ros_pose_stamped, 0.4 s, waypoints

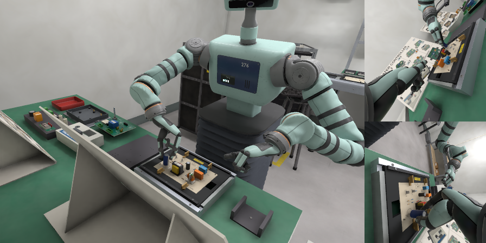R 566 40 70, 41 20 -89, -43 90 0, 6, tips 12 26 104, 13 52 106, 6 37 56. L 490 245 65, 42 -5 -91, -80 45 -39, 0, tips 54 -81 67, 19 -43 63, 4 -43 66. Camera 972 413 448, -70 -56 -43, -65 76 7
right_pose: {position: {x: 0.5662, y: 0.0396, z: 0.0701}, orientation: {x: -0.215, y: 0.947, z: 0.054, w: 0.230}}
right_gripper: {position: 0.0058}
right_thumb: {thumb_x: 0.0123, thumb_y: 0.0259, thumb_z: 0.1044}
right_index: {index_x: 0.0128, index_y: 0.0518, index_z: 0.1058}
right_middle: {middle_x: 0.0057, middle_y: 0.0368, middle_z: 0.0561}
left_pose: {position: {x: 0.4904, y: 0.2446, z: 0.0652}, orientation: {x: -0.505, y: 0.836, z: -0.134, w: 0.168}}
left_gripper: {position: 0.0000}
left_thumb: {thumb_x: 0.0539, thumb_y: -0.0808, thumb_z: 0.0673}
left_index: {index_x: 0.0188, index_y: -0.0426, index_z: 0.0627}
left_middle: {middle_x: 0.0042, middle_y: -0.0434, middle_z: 0.0658}

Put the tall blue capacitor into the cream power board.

right_pose: {position: {x: 0.5650, y: 0.0387, z: 0.0657}, orientation: {x: -0.223, y: 0.945, z: 0.068, w: 0.230}}
right_gripper: {position: 0.0000}
right_thumb: {thumb_x: 0.0127, thumb_y: 0.0334, thumb_z: 0.1026}
right_index: {index_x: 0.0138, index_y: 0.0442, index_z: 0.1038}
right_middle: {middle_x: 0.0057, middle_y: 0.0367, middle_z: 0.0559}
left_pose: {position: {x: 0.4906, y: 0.2444, z: 0.0651}, orientation: {x: -0.505, y: 0.836, z: -0.134, w: 0.168}}
left_thumb: {thumb_x: 0.0540, thumb_y: -0.0808, thumb_z: 0.0672}
left_index: {index_x: 0.0188, index_y: -0.0426, index_z: 0.0626}
left_middle: {middle_x: 0.0042, middle_y: -0.0435, middle_z: 0.0658}
